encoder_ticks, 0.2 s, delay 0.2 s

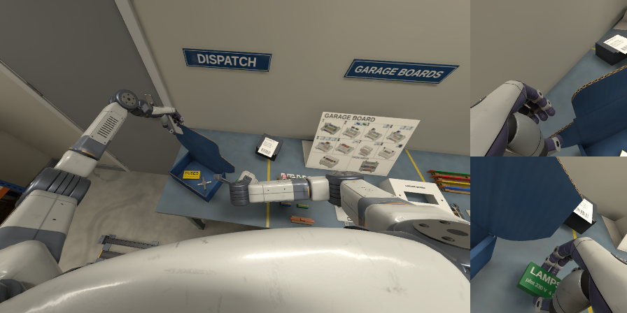R joints 36 27 -89 107 2 -96 123, 409 -80 60, 7 10 -99, 81 -59 0, 35, tips 15 19 124, 23 69 126, 6 68 125, -10 40 60, -21 40 55. L joints 52 33 -45 66 83 -67 -22, 647 186 231, -20 -23 -95, -75 67 0, 30, tips 15 -24 124, 21 -69 126, 4 -69 125, -12 -69 122, -28 -72 109. Torso joints 913. Base. Head -8 57. Camera 120 -10 761, 54 -7 -84, -13 -99 0
2460,2354,1030,3262,2066,957,3442,35,15,19,124,23,69,126,6,68,125,-10,40,60,-21,40,55,2644,2426,1533,2801,2996,1289,1799,30,15,-24,124,21,-69,126,4,-69,125,-12,-69,122,-28,-72,109,913,0,0,2048,1962,2695

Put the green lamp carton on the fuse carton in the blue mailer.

2491,2285,986,3365,2067,855,3383,20,16,31,122,23,64,125,6,62,123,-10,41,57,-21,41,52,2645,2425,1533,2799,2997,1288,1798,30,15,-23,124,21,-69,126,4,-69,125,-12,-70,122,-27,-72,109,912,0,0,2048,1964,2694
